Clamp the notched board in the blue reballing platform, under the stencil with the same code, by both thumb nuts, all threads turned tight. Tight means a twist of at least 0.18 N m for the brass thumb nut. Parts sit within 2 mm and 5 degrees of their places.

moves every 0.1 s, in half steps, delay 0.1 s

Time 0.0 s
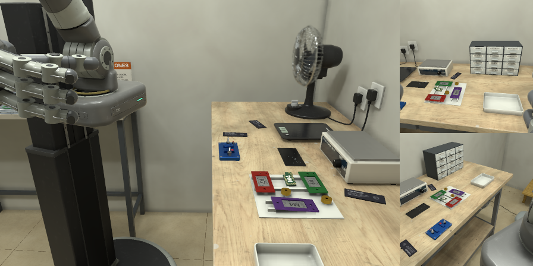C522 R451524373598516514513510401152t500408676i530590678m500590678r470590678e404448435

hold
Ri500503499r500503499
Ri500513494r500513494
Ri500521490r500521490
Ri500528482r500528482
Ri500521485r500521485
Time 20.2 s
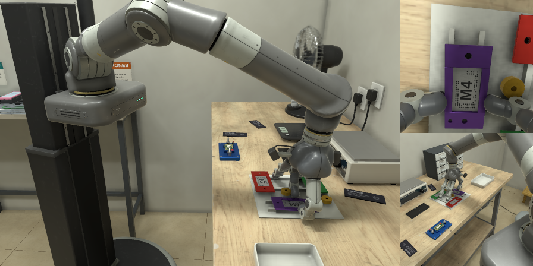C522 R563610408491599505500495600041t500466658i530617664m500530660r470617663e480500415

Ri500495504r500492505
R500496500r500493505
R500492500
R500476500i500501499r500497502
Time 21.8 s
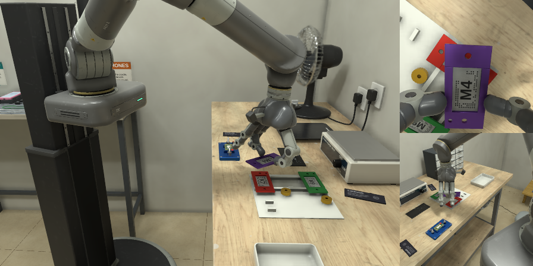C522 R548594443495600499438498579041t500466658i530610669m500530660r470606671e468475421

R456498594501450498500
R456500594504450498500
R458500592504450498500
R458500592503450500500
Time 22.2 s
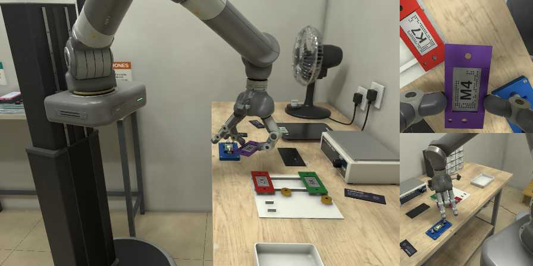C522 R538594463497600498413498549041t500466658i530610669m500530660r470606671e468471424

R459500593503450500500
R459502591504452498500e514498514
R463508583504456498500e518504512
R474522554503470500500e524514509
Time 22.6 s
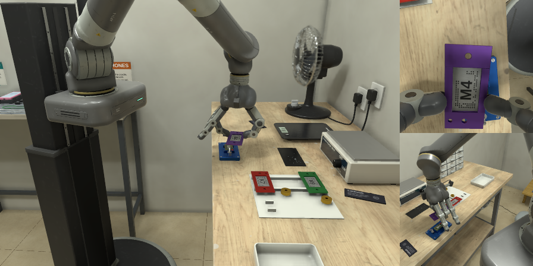C522 R529594484499600499401499514041t500466658i530610669m500530660r470606671e471470428

R488534527502486501500
R498528509502496501500
R499512502
hold
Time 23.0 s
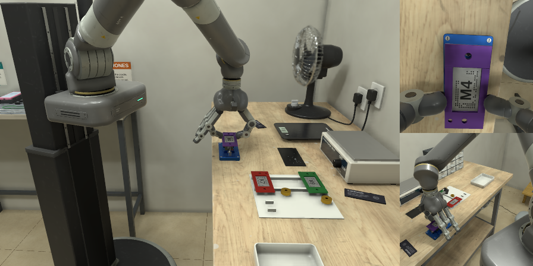C522 R527600489499600500400499503041t500466658i530610669m500530660r470606671e475473429

hold
hold
R501502498499500502500t500503499m500494498
R500502500499500504500t500505498i500503498m500491496r500499500
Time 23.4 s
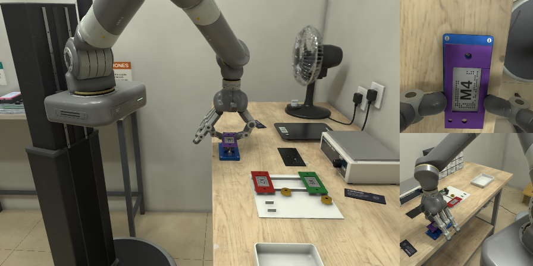C522 R527600489499600500400499503041t500466658i530610669m500530660r470606671e475473429

R500504500t500507498i500501499m500488495r500496502
R500506500i500499500r500494503
R498506499t500508497i500498501m500487495r500493504
R499506502i500495503r500493503
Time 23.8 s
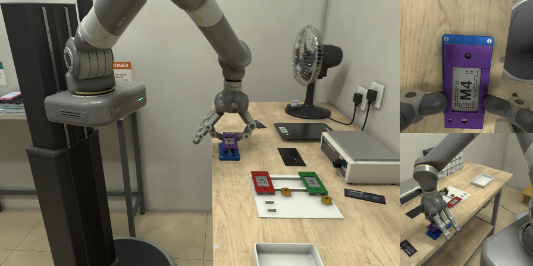C522 R527601489497600500400497503041t500465658i530610669m500530660r470601673e476474429

R499506502t500509497i500493504m500487495
R500506500i500493504r500497501
hold
Ri500495503r500499501
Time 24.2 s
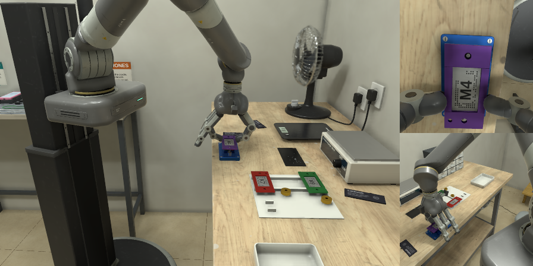C522 R527603489497600500400497503041t500466658i530603673m500530660r470595676e477475430

hold
hold
R498504499500500497500
R498508499
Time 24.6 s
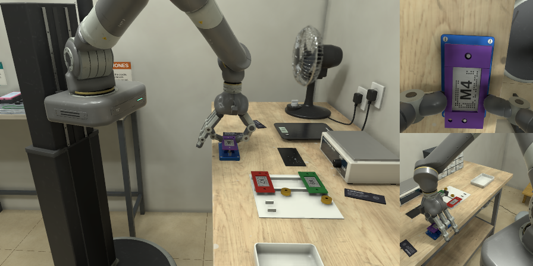C522 R527603489497600500400497503041t500466658i530599675m500530660r470595676e477474430

R500510500
R500512500
R500512500498500499500
R500510500
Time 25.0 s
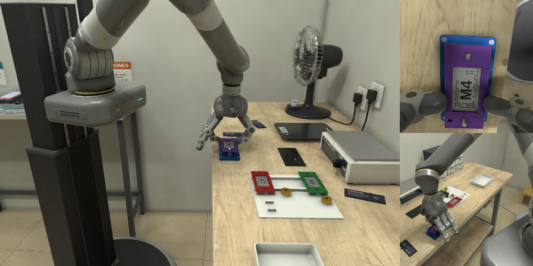C522 R526605489498600499400498503041t500466658i530599675m500530660r470595676e478475430

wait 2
Rt500506498m500490497
Rt500502499m500496499
Rt500499500m500501500
Rt500498500m500502500
Rt500496500m500504500
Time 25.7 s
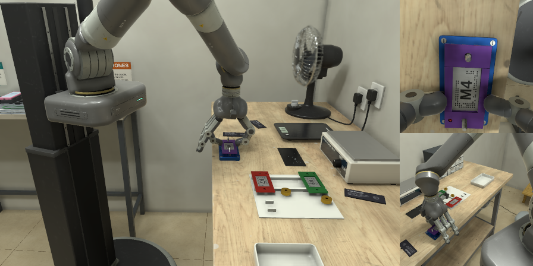C522 R527606489499600499400499503041t500466658i530599675m500530660r470595676e478476430

Rt500495501m500504501
Rt500497501i500512493r500514493
Rt500499500i500515491r500519489
Rt500501500i500515491m500501500r500519489
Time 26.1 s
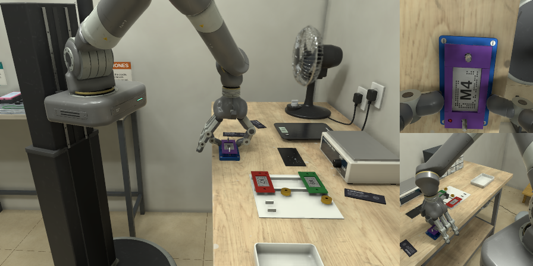C522 R527606489499600499400499503049t500462659i530604673m500534661r470601674e478476430

R500496500i500511492r500515489
R500492500t500505499i500512490m500497499r500514489
R498472499t500505499i500510491m500496499
R502452494500504500500i500509492m500496499
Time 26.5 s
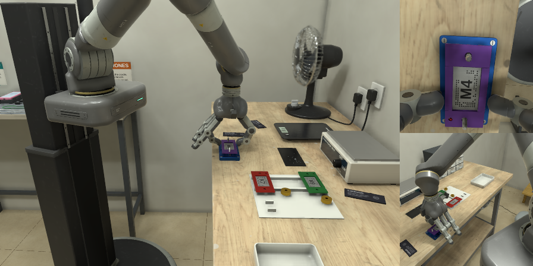C522 R527605489499600499400499503046t500464659i530618663m500533660r470621660e477474430

R512446473500518500500m500495500e465478486
R525454451502534501500t500506500m500495500
R535474426502548501500m500495500
R543492411500558500500t500503499i500503497m500498499r500499501
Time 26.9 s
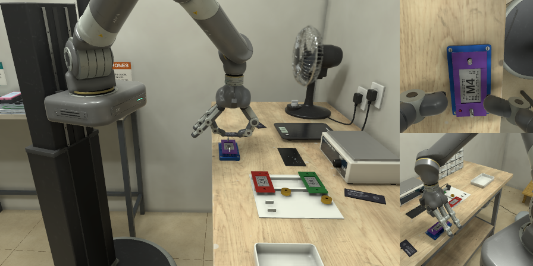C522 R530594482498600500402498521036t500469658i530621660m500528660r470624657e469470427

R546500406498562499500t500502500i500504496m500498500r500501500
R546500406500562497500t500500499i500503497m500497499r500499501
R545500405501564498500t500503499i500501499m500493498r500495504e489514478
R544500406500564500500t500500499i500504496m500499500r500499500e497518479
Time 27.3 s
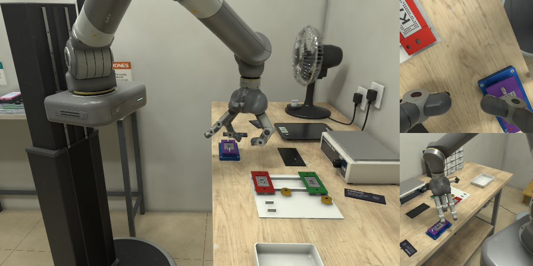C522 R540594461499600501423499563030t500471658i530620661m500525659r470624658e466472422

R544502406498562499500t500501501i500503497m500502501r500504496e500518484
R546500406497562497500t500500501i500503497r500503497e505518488
R545500408498562499500
R545502408498562499500i500503497r500503497
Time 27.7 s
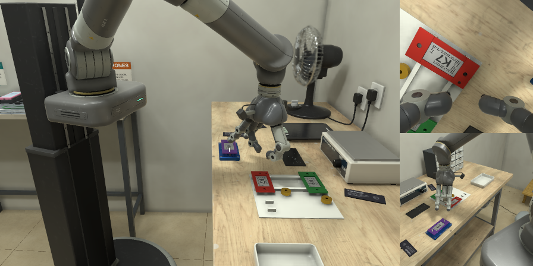C522 R550594440500600501462499592030t500472658i530618663m500525660r470619662e467477419

R542512415498556499500i500503497r500507494
R536522428498550499500
R523536454498532499500i500505496
R509542479498512499500i500506495
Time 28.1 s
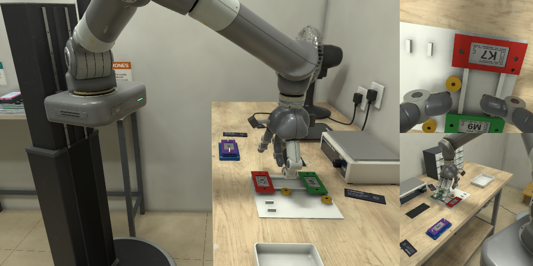C522 R558597423500600501502499600030t500472658i530615665m500526660r470622660e472483417

R501528496
R500508500i500505496r500502498
Ri500505496
hold
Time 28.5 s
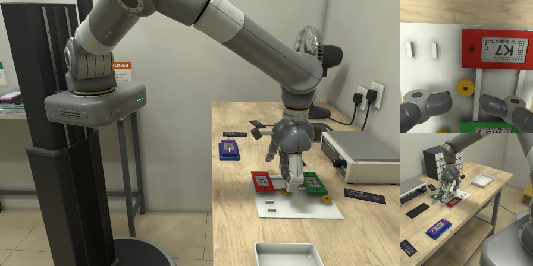C522 R559602421500600500504500600030t500472658i530620661m500526660r470623658e473485416

R500502500i500503497
R500512500i500503497r500503497
R499522502
R499526502499502502500i500504496e505518494
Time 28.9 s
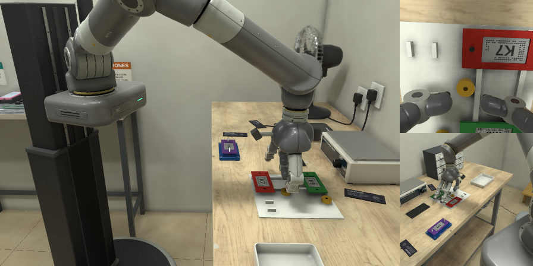C522 R559604421500600500504500600030t500472658i530622660m500526660r470623659e473486416

R500522500e505516494
R500514500500500500500
R500510500t500504500i500503497m500496500r500502498
Rt500505500m500495500
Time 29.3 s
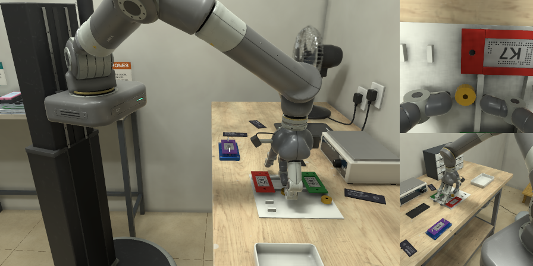C522 R559608421500600500505500600030t500472658i530622660m500526660r470622659e474489415

R500502500t500505500
Rt500504500m500495500r500503497
Rt500503500m500495500
Rt500503500m500495500
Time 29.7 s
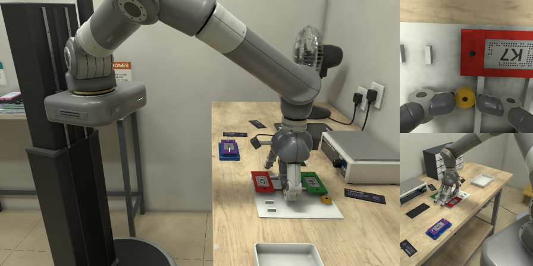C522 R559609421500600500504500600019t500477658i530621660m500520660r470621660e474489415

Rt500499500m500499500
Rt500500498i500502498m500497498r500502498
Ri500499500r500499500
Rt500502499i500498501m500497499r500498501
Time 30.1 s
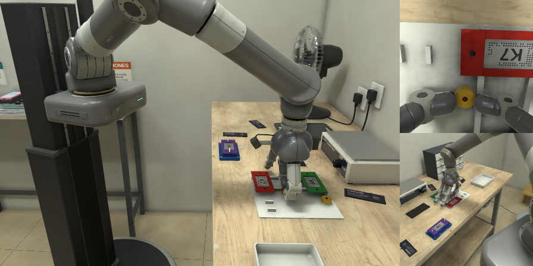C522 R559609421500600500504500600018t500477658i530619662m500518660r470619662e474489415

R500498500i500499501r500499501
R500494500i500501499r500501499
R500490500i500502498r500502498
R500476500
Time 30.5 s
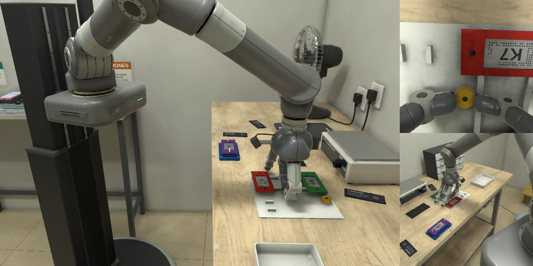C522 R559608421500600500504500600018t500477658i530616664m500518660r470616664e474489415

R500460500i500498502r500498502
R499448502500498500500i500495503r500495503
R496446507500494500500
R484450526500478500500i500498501m500496499r500498501
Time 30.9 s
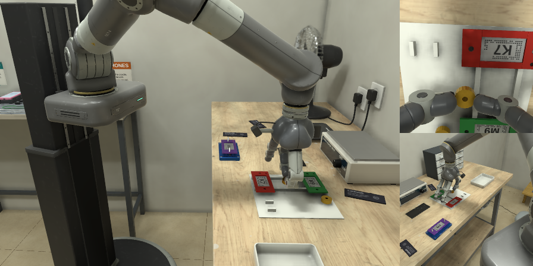C522 R559598422500600500502500600018t500477658i530612667m500518660r470612667e471482417

R472458547500458500500i500498501r500498501
R460474568500440500500e473470504
R451492579499428502500
R447500586500422503500
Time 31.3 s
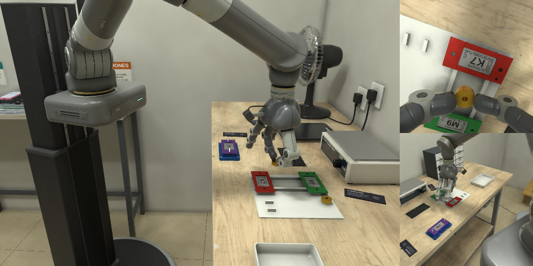C522 R550592436501600499461501592018t500477658i530610668m500518661r470611667e465475419

R449500587502420501500
R448500589502420501500e485484503
R447500586502422501500e489488504
R447500586502422501500e494488508
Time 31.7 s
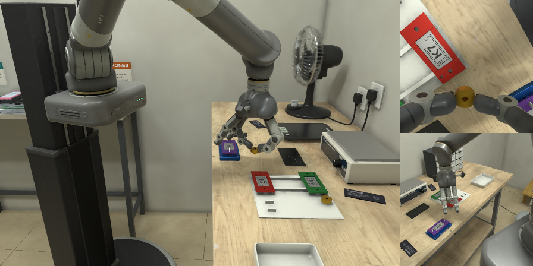C522 R539592455500600499415501552018t500477658i530610668m500518661r470610668e462471420

R447500586502422501500e498490509
R449502585502424501500e505494509
R455510577502430501500e511500509
R471524551502454501500e519510505
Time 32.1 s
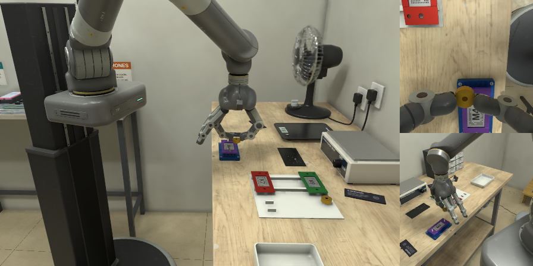C522 R528593473500600500400500497018t500477658i530610668m500518661r470610668e463469423

R485536524500480500500e523518498
R495528506500494500500e515516497
R499512502e507508498
Re501502498
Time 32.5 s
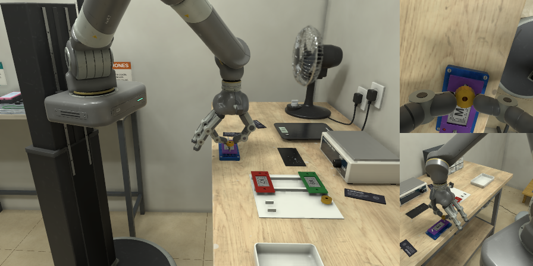C522 R526598476500600499401500487017t500477658i530610668m500518661r470610668e466472423

hold
hold
R500504497
R498506499502500501500
R498508499
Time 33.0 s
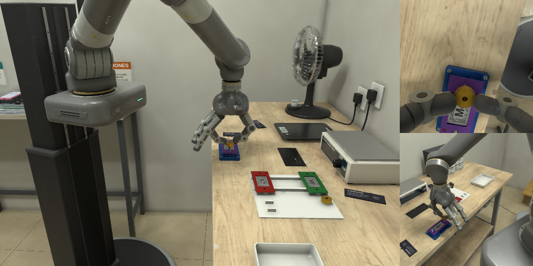C522 R526599476500600500401500487017t500477658i530610668m500518661r470610668e467472422

R501508498
R500510500
R500510500
R500508500
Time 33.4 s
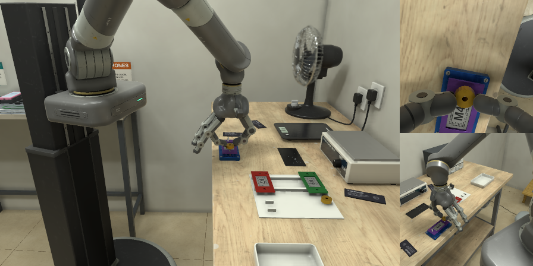C522 R526601476500600500401500487017t500477658i530610668m500518661r470610668e468473422

R500508500500508500500
R499506502500544500500e507464542
R499506502500584500500e510432586
R500504503498602499500e509432596
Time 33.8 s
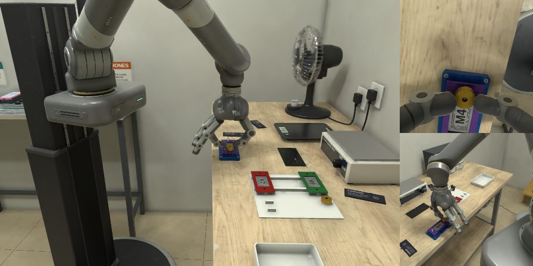C522 R526602476500600501400500510018t500477658i530610668m500518660r470610668e469466431

R502502501500604500500
R502502501500604500500
R503502500500606500500
R503504500499606502500
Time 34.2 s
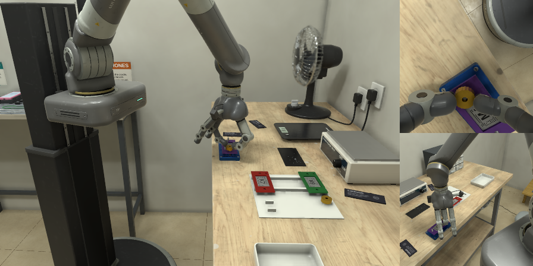C522 R526602476500600500437500578018t500477658i530610668m500518660r470610668e470459442

R503504500500608500500
R503504500500610500500
R503502500500610500500
R504502498500608500500
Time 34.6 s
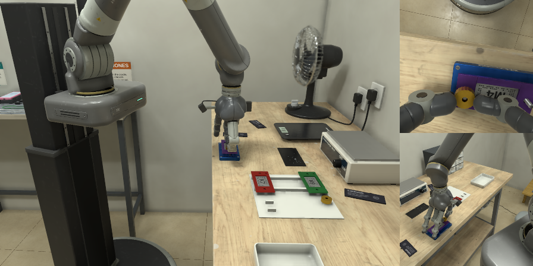C522 R526602477500600500514500599018t500477658i530610668m500518660r470610668e471456450

R503504497500608500500
R503504497500610500500
R503504497500610500500
R501502496500610500500
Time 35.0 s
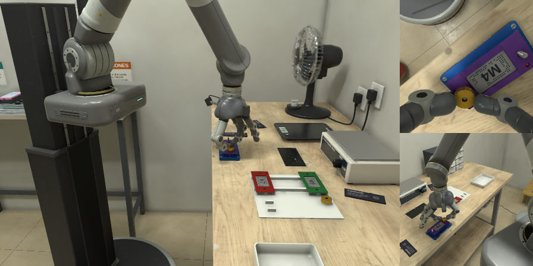C522 R527602476500600500582500557018t500477658i530610668m500518660r470610668e472453458

R501504496500610500500
R500504497500610500500
R500502497500610500500
R498502496500610500500
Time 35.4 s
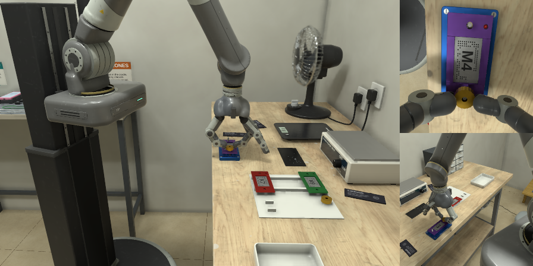C522 R527602476500600500598500478018t500477658i530610668m500518660r470610668e472451466

R498504496500610500500
R497504497500610500500
R497504497499610502500
R497504497499610502500e504500529
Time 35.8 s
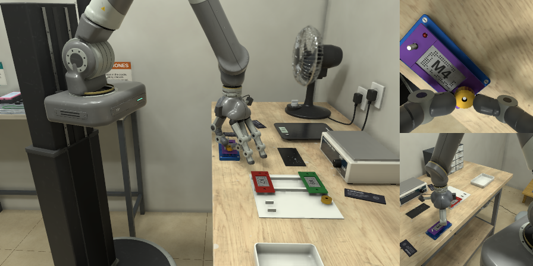C522 R527602476500600500550500413018t500476658i530610668m500518660r470610668e473451475

R498504499500610500500
R497504500500610500500
R497504500500610500500
R497504500500608500500
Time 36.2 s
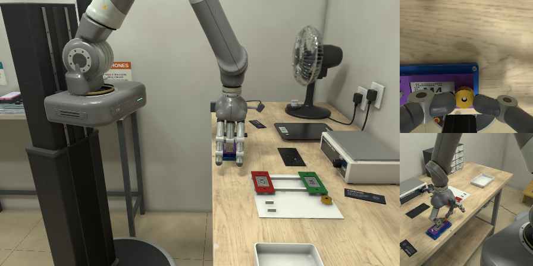C522 R526602476500600500469500405018t500476658i530610668m500518660r470610668e473450481

R499504502499608502500
R499504502499576502500
R500502500500532500500
R500502500500508500500
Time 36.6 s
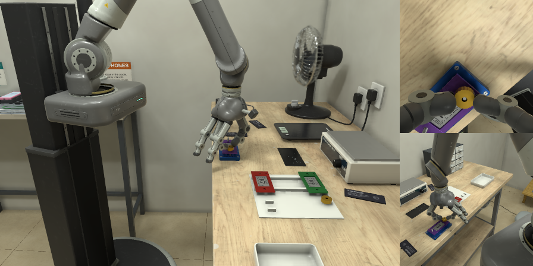C522 R526602476500600500419500442018t500476658i530610668m500518660r470610668e473451487

hold
hold
R500504500500498500500m500497498
R500504500500488500500t500501500m500498499
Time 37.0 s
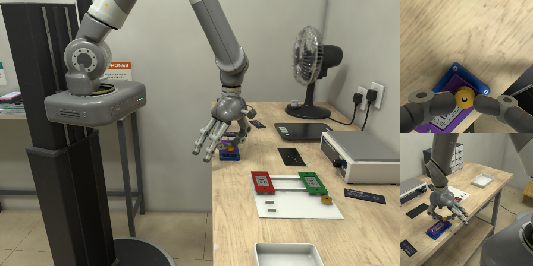C522 R526602476500600500418500443018t500476658i530610668m500518660r470610668e473451487

R501502498500450500500t500499500m500501500
R501502498500412500500t500498500m500502500
R501502498500394500500t500496500m500503500
R502502501502392501500t500496500m500504500
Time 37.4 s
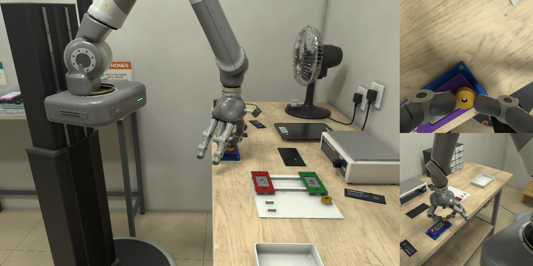C522 R526603476500600500452500412020t500475658i530610668m500519660r470610668e473450482

R502500501502392501500
R501500498500392500500t500501500i500505497m500503500r500505497e497500456
R500498500500394500500i500510493r500510493
R500500500500394500500i500511492r500511492
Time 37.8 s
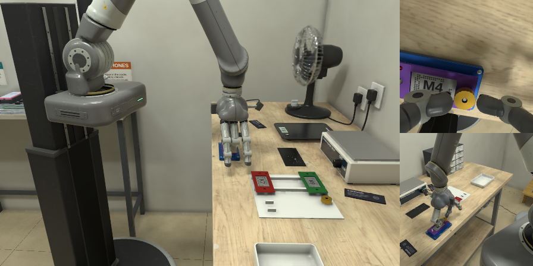C522 R526603476500600500542500409026t500473658i530614665m500523660r470615665e473451474

R502500501502394501500i500509493r500509493
R502500501502394501500i500506495
R500500500501392498500r500503497
R499500502501392498500
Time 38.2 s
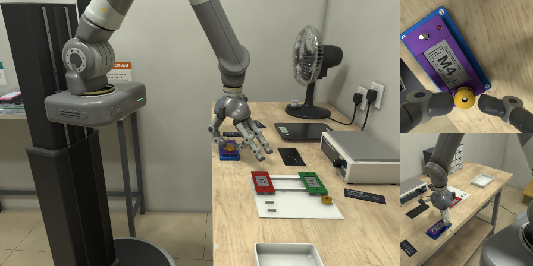C522 R527603476500600500591500460025t500474658i530623658m500523660r470623658e472452466

R499500502500394500500i500501499r500501499
R500500500500394500500
R500500500502394501500
R499500502502392501500
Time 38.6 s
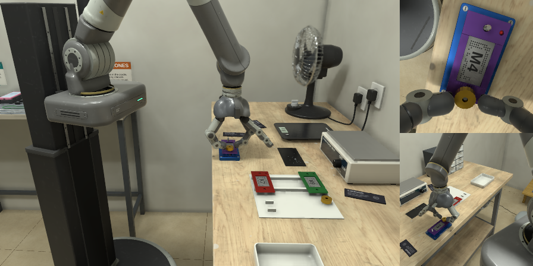C522 R527603476500600500592500540025t500474658i530624657m500523660r470624657e472453458

R499500502500392500500
R499500502500394500500e498514462
R499500502500394500500
R500500497500392500500
